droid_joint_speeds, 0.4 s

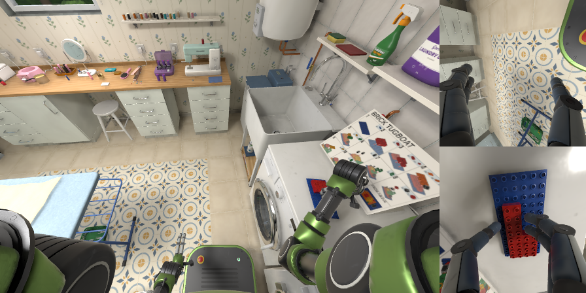R joints 39 4 119 -31 -99 -135, 360 -514 894, -1 4 -100, 10 99 4, 39, tips 0 -29 146, 12 27 147, -12 27 147. L joints -7 -34 74 -2 -34 8, 202 220 512, 72 0 -69, -69 0 -72, 126, tips 0 75 145, 12 -74 147, -12 -74 147. Torso joints 595. Base. Head 0 52. Camera 106 -1 1595, 62 0 -78, 0 -100 0

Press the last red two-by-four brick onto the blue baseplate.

[0.00, 0.08, 0.09, -0.02, -0.14, -0.09, 0.69, 0.000, 0.000, 0.000, 0.000, 0.000, 0.000, 0.000, 0.000, 0.000, 0.00, 0.00, 0.00, 0.00, 0.00, 0.00, 0.00, 0.000, 0.000, 0.000, 0.000, 0.000, 0.000, 0.000, 0.000, 0.000, 0.000, 0.000, 0.000, 0.000, 0.00, 0.00]
